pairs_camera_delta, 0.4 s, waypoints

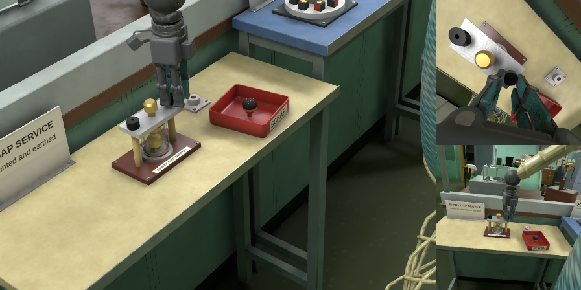R -91 -107 1522, 5 81 58, 28 -57 78, 24. Base. Camera 918, -6 -82 -58

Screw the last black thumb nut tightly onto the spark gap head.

position x=-8 y=+5 z=-8 rotation rx=+2.0 ry=+39.6 rz=+27.9 grip=-24 | base forward=+0 left=+0 turn_left=+0.0
